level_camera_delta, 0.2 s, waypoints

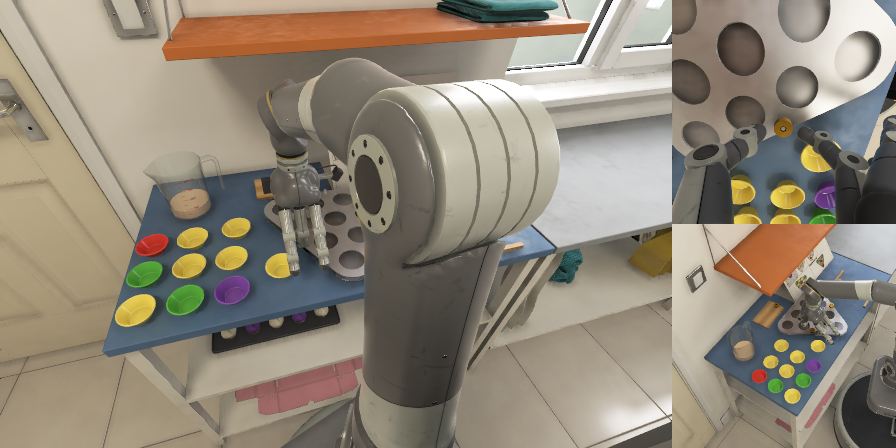R -84 488 513, 0 100 -2, 25 -2 -97, 42, tips 0 -36 177, 30 124 157, 0 29 178, -30 124 157. Base. Head -31 42. Camera 1299, 0 67 74, 100 0 0

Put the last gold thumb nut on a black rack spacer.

R475489501500494499493t500506499i500501500m500499500r500500500 B500500500 E501500
